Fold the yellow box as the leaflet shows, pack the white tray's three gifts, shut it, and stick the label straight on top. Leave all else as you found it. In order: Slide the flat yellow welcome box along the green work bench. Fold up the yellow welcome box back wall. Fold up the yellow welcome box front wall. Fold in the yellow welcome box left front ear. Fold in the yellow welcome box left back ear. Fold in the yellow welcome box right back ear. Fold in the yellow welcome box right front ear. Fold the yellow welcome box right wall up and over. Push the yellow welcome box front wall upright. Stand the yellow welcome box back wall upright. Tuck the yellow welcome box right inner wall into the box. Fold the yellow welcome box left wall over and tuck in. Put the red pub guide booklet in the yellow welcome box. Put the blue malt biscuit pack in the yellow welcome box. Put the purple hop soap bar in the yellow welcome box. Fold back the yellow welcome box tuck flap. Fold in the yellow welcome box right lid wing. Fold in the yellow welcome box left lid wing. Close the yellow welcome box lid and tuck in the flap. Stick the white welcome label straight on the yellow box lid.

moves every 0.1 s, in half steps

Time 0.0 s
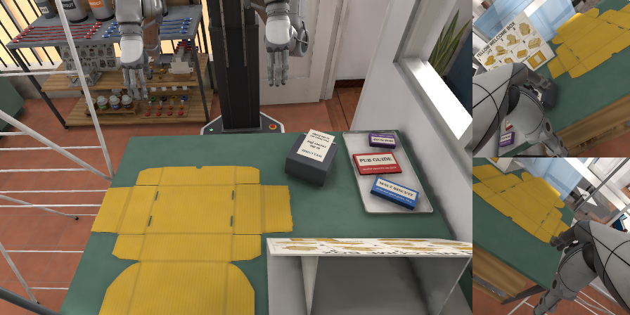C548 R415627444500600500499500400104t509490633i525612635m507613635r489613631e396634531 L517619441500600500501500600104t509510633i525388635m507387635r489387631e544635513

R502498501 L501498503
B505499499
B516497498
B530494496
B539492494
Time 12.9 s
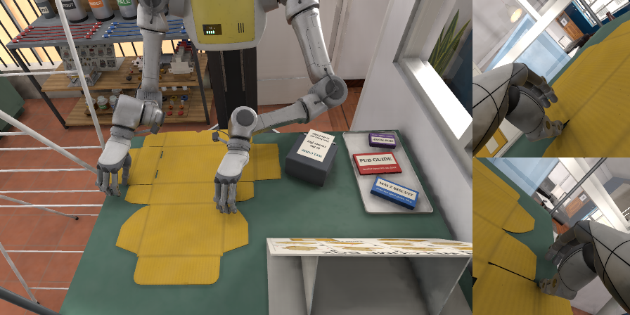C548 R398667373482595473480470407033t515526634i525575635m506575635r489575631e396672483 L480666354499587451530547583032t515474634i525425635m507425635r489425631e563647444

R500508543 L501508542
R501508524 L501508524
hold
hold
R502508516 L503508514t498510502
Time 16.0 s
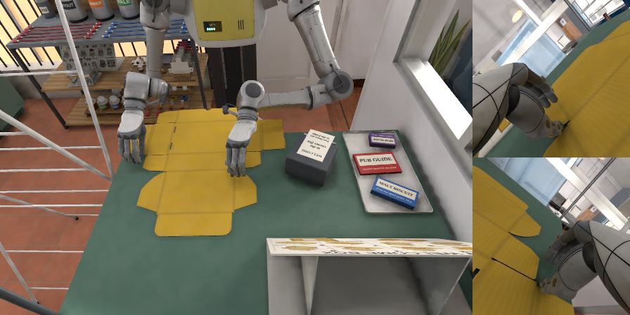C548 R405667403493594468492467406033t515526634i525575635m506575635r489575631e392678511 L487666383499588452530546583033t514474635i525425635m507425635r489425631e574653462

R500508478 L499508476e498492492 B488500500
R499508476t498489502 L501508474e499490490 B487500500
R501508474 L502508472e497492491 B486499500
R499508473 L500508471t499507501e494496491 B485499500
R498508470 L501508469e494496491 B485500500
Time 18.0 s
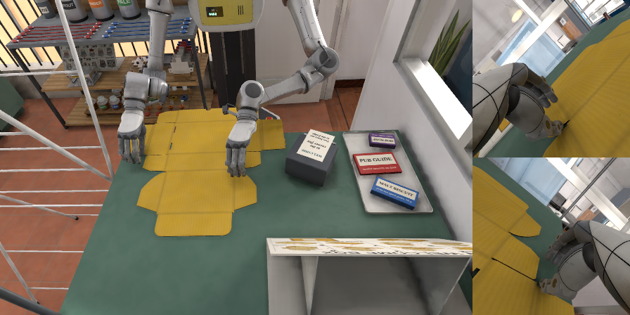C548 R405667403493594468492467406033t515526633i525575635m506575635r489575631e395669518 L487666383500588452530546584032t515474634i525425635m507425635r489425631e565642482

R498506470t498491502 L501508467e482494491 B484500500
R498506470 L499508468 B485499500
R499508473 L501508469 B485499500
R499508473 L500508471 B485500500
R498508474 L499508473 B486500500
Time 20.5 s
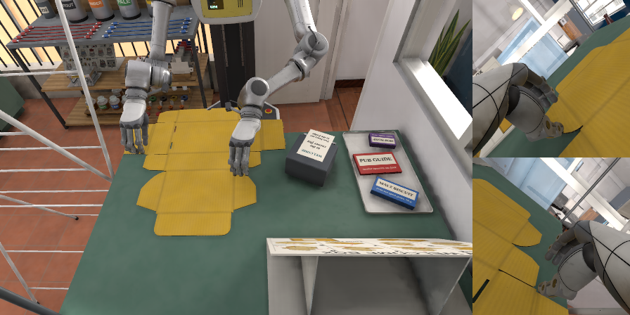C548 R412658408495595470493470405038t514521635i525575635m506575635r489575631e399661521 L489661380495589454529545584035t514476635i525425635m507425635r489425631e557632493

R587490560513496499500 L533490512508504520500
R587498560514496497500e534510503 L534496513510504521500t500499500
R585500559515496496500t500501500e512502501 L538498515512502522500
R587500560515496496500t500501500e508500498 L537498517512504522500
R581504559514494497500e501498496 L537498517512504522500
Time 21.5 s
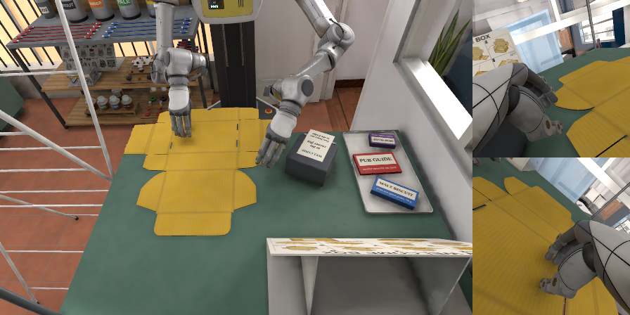C548 R443667431500599486498486401033t515526634i525575635m506575635r489575631e406666527 L507660389458586472518538591032t515474634i525425635m507425635r489425631e581629500

R501520503493500500500 L524500511509502516500
R499514504487500501500 L514500507
R499514504483500501500 L505498503
R498514506478500500500
R498516506478500500500 L497500501500500500500
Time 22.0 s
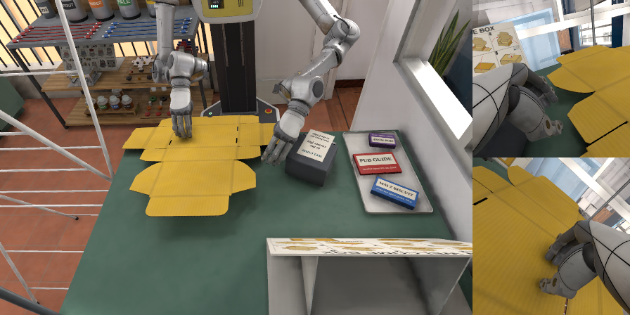C548 R443668431499596473498473404032t515526634i525575635m506575635r489575631e404670534 L510660391452584476517536592032t515474634i525425635m507425635r489425631e585628501

R499516504480500501500i500500501
R499516502484500502500
L500498500
R498516499497500501500t500501500
Ri501501500
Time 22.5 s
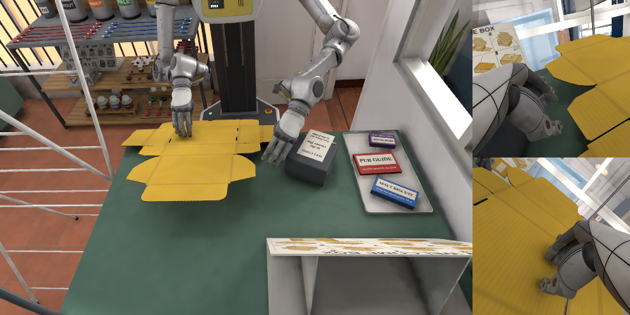C548 R443668432499593462498462407032t515526634i525574636m506575635r489575631e403672540 L510660391452584476517536592032t515474634i525425635m507425635r489425631e584628501

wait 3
L498500499
hold
Rm500499500
hold
hold
L472506498
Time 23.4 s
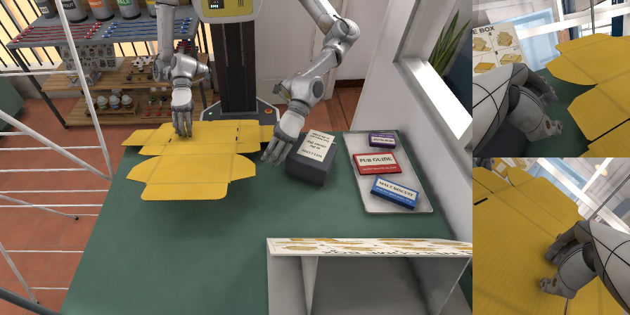C548 R443668432499593462498462407032t515527634i525575635m506575635r489575631e403673540 L510660390452584476517536592032t515474634i525425635m507425635r489425631e584628501

Rt500500501 L449508497500502500500
R497516498498500499500 L457494503
R495516497496500499500 L482474509
R497516498 L491456518498500499500e514484497
Rt500501500i500501500 L486446522499498497500t500499500
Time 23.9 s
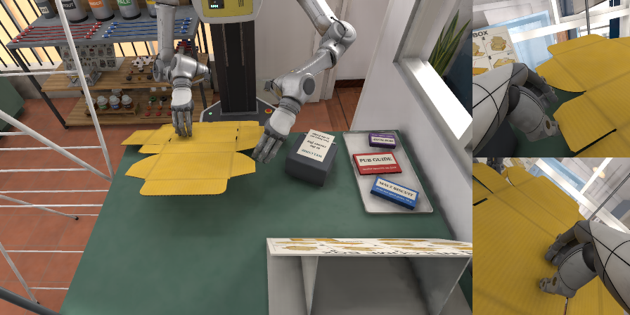C548 R443668432499592460498460408032t515526635i525574635m506574635r489575631e403673541 L503656392452584476517536592033t514474634i525425635m507425635r489425631e582628500

R496514495507500500500m500501500 L473448518503494499500
R496514492517500499500 L461458512505490503500
R495512489529502500500m500501501 L450480500507484507500
R495512489536502500500 L446502491509478508500
R496512488542500499500 L441520485508476506500t500499500
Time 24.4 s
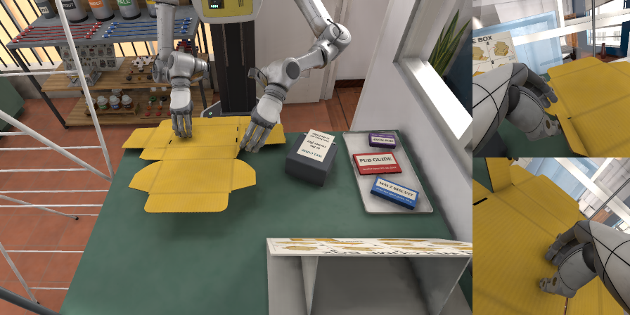C548 R443668431500597477497477403032t515527635i525575635m506574635r489575631e405669532 L493648393451584474505532595032t515474634i525425635m507425635r489425631e574631497

R495512489543500500500i500501501 L438532485507474500500
R496512492539500499500e509462443 L440542486505476496500
R494512494532500499500 L445546490503480492500
R497510498519500501500 L452540497501488488500
Ri499501501m500502501 L460532502501496488500
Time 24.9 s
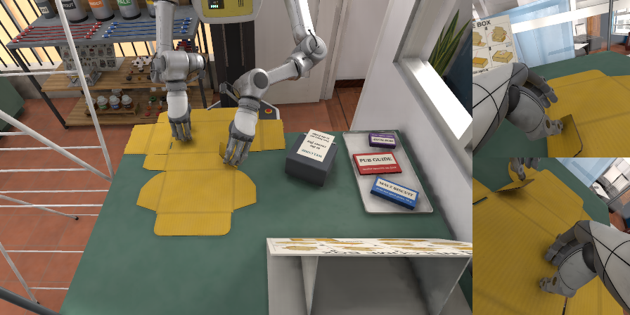C548 R443668429501600506498506400030t515527635i525574635m506574635r489575631e408660519 L479659389460587470490528595031t515473634i525425635m507425635r489425631e554638495

R497512505t500499500i499502501 L469526503498500492500
R497508505m501503501 L479524503499500494500
R499488502 L486522503t500501500
R501466498502496501500 L493514500
R506464494500478500500m500500499 L502492501e503492495
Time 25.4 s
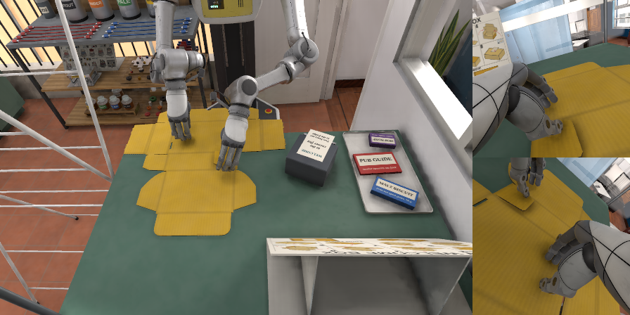C548 R443665429500600506499506400034t515526635i524576636m507577636r489575631e408659517 L474665389464588470491528595031t515472634i525425635m507425635r489425631e548639495

R506478494497458501500i500499499m499499499 L515468503e516482491
R506490494497448501500 L532454502498500496500t500502500e528478490
R507492493496446499500m500499500 L548454500498500492500e538474489
R508496491497446498500m500499500 L560466499501500488500t500501500
R509498489497446498500 L568478499502500487500
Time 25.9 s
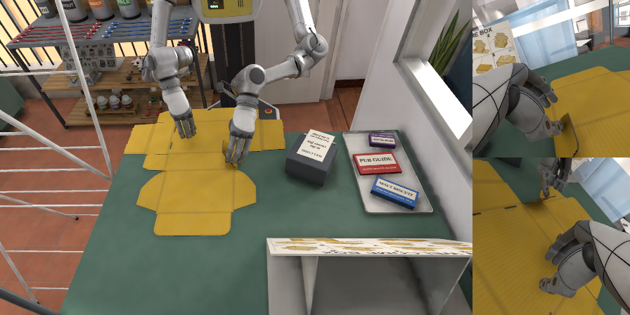C548 R445662427497600504541504409032t515526635i524575635m507575635r489575631e400655514 L484656389468590470492529595033t515474634i525425635m507425635r489425631e557634494

R509498489496446499500 L563492499500500486500t500499500
R509496489496446499500 L550494500499500487500
R507496490497446498500 L528476502499500490500
R508498491497446498500 L509452508
R506498492497452498500 L499446538497502498500
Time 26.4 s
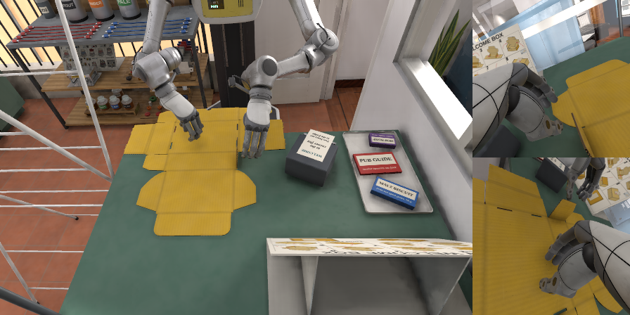C548 R447662424497600500577502436032t515526635i524575635m506575635r489575631e395647509 L494652389477592469495530595032t515473634i525425635m507425635r489425631e565630493

R506498494497462498500 L496456574492504497500e539506517
R504496498498478499500 L496474596489506495500e546518528
L496486603488506492500e541526532
L495492605488506492500e534530535
L494494607488506492500e532530535
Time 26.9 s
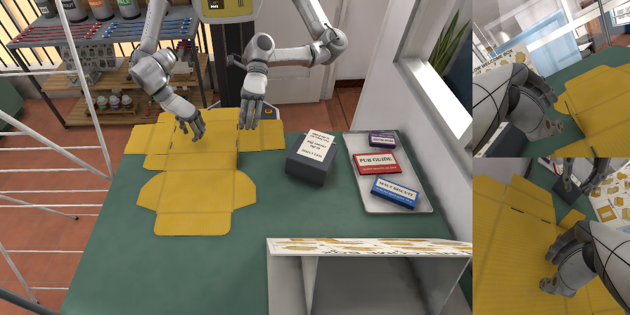C548 R448662423498600497589501455032t515526635i524575635m506575635r489575631e394644506 L493643413480590461500540592032t515473634i525425635m507425635r489425631e576635501

L494494607490508493500e528528533
L494496607490508493500e524528533
L490502606488506492500e515530532
L481508605487506494500e505534532
L471520601484506494500e493544536
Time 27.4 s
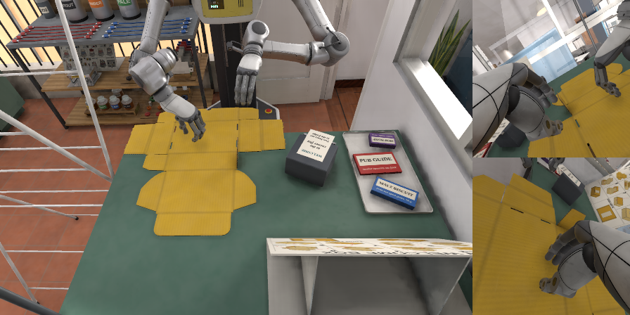C548 R448662423498600498589501455032t515526635i524575635m506575635r489575631e394644506 L491642440483586451508550586032t515473634i525425635m507425635r489425631e581643510

L465532597480506494500e486550539
L460540593480506494500
L456544588480506494500
L460540579482506495500e477544538
L467534564486506496500e483532529
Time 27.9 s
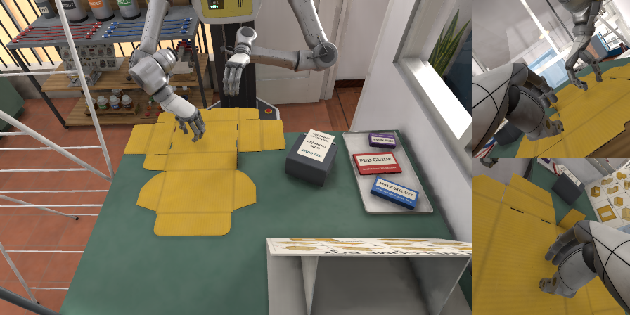C548 R448662423498600497589501455032t515526635i524575635m506575635r489575631e394644506 L481651462485576437515565575032t515473634i525425635m507425635r489425631e575657521

L479520539492504497500e489516517
hold
hold
hold
hold
hold
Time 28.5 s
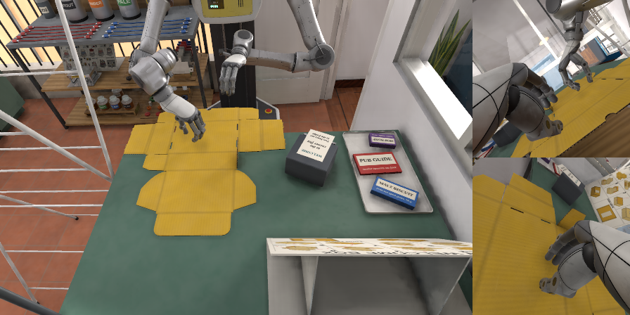C548 R448662423498600497589501455032t515526635i524575635m506575635r489575631e394644506 L478654466485574435517567572032t515473634i525425635m507425635r489425631e574659523

R501496503
L501498503
hold
R501498503
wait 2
R501510503 L498514506492500502500
R502522501 L494532508485500504500
R503532502 L493550510482500505500
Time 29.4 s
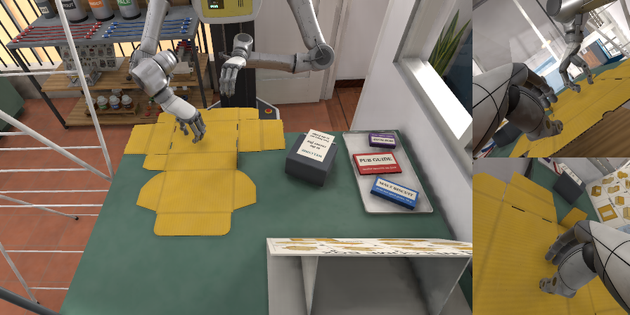C548 R448664423498600497589501455032t515526635i524575635m506575635r489575631e394645507 L477657467484571431516571569032t515473634i525425635m507425635r489425631e575661526

R503532502 L493558507482500505500e508514527
R501528503 L494562501489502502500e508508517
R499518502 L498554492e504504508
R499520502i501501501 L499536476500500500500e501498496
L498516463e498492484
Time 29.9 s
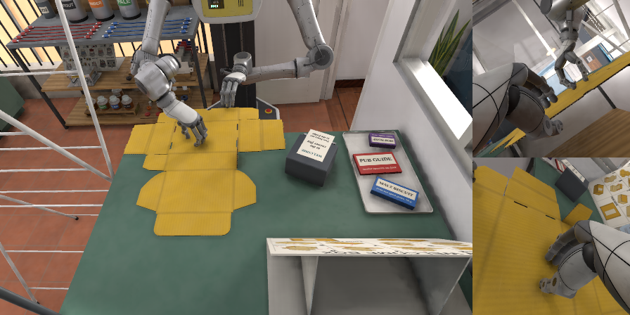C548 R449668423498600497589501455033t514526634i524574635m506575635r489575631e395646508 L476670466482564425515577562032t515473634i525425635m507425635r489425631e576663530

Rt500501500 L498504460e496488481
L498498467e498490482
Rt500502499 L499482483
Ri501503501 L501470496
L501462498
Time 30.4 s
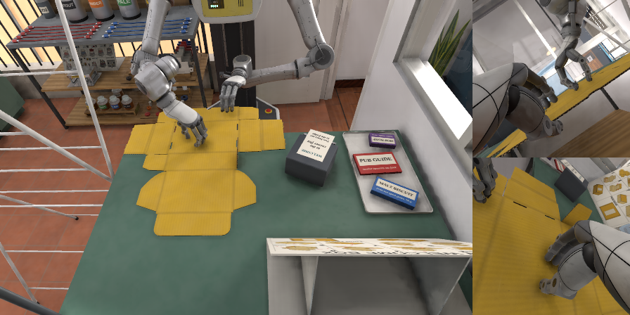C548 R449668422498600497589500455033t514525634i525573635m506575635r489575631e395646508 L476668459482565426515576563033t514474634i525425635m507425635r489425631e575661527

Rt500503500 L499458497
Ri501504501 L498456492e498486477
L498454484
Rt500503500 L498456477t501494499
Ri500504501 L499460473t502491499
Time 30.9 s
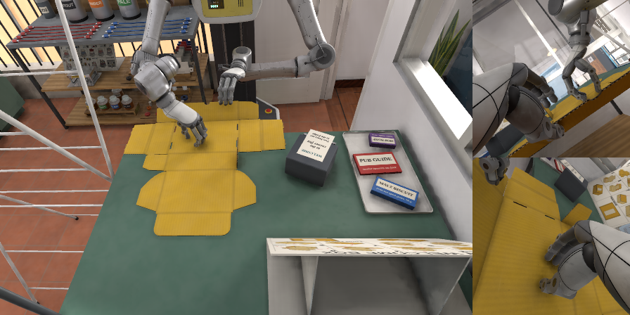C548 R449668423499600497589500455032t515526634i525574635m506575635r489575631e395646508 L476658456482564426515576563039t513481635i525425635m507425635r489425631e574658522

L501466467t502489499
L499472461t502487498e497478472
Ri501504502 L498478460t503485498e497476472
L497486457t503484498e497480476
L498494456t503485498e496484481
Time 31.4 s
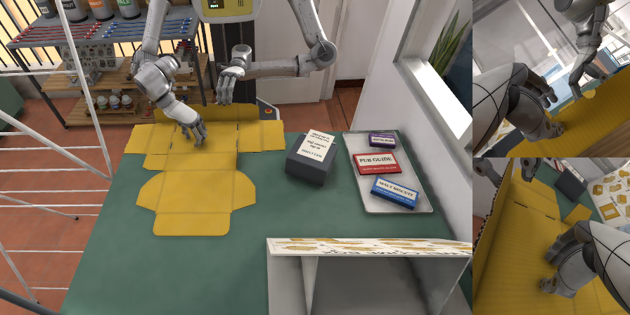C548 R449668422499600497589500455031t515527634i525574635m506575635r489575631e395646508 L476652446482565426515576563035t514476635i525425635m507425635r489425631e574653516

Ri501505501 L498500456t502487498e495488482
L499508458t502490498e494490487
L499514461e495494489
Ri501505501 L498516467t501496499e496496492
L499518473t500499500
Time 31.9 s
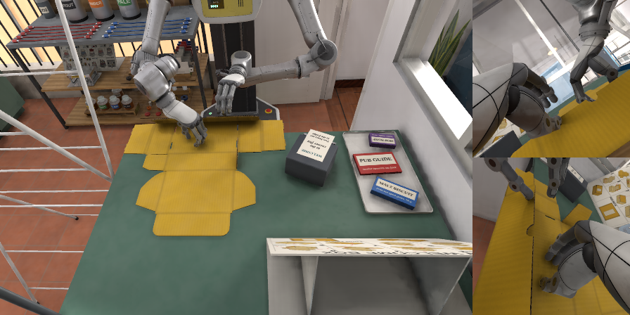C548 R449668422499600497589499455031t515528634i525574635m506575635r489575631e395646508 L475653436482565426515576563024t516466633i525425635m507425635r489425631e572651512

Rt500500501 L501514481t500502500
L501510488t499503500
Rt500499500 L501502498t499504501
Rt500498500 L502496508t499505501
L502492518t499506501
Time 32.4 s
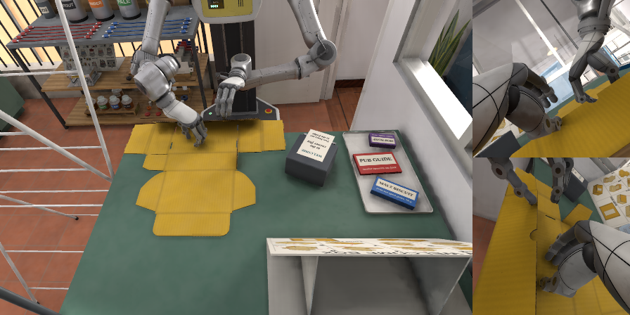C548 R449668422498600497589500455030t515528634i525575635m506575635r489575631e395646508 L475654434482564426515576563026t516467633i525425635m507425635r489425631e572651512

Rt500498500 L503488528t499507501
L502488533t499506501
Rt500498500i501506502 L502492537t499505501e507504507
L502496537t499504501e506504509
Rt500498501 L501500534e504508512
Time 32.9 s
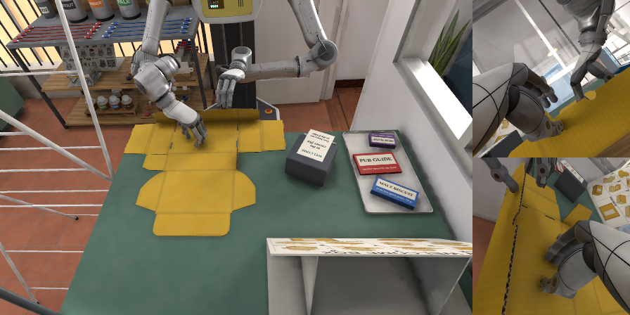C548 R449668422499600497589499455031t515527634i525574635m506575635r489575631e395646508 L476651442482564426515577563033t514474634i525425635m507425635r489425631e574652514

Rt500498501 L501504532e503510514
L498506528e502510511
L499504516t500499500
Rt500497500
Ri502507501 Lt500498500
Lt500498500
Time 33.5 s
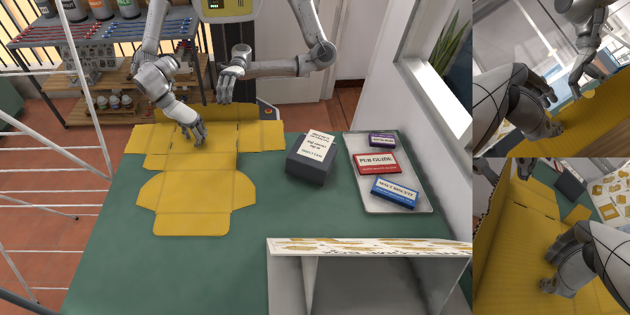C548 R449668422499600497589499455032t515527634i525574635m506575635r489575631e395646508 L476652448482564426515576563034t514476635i525425635m507425635r489425631e574654517

Lt500497500
Ri501507501
Lt501497499
Ri501507502 L501500498
Rt499497501 Lt501497499
Ri501508502
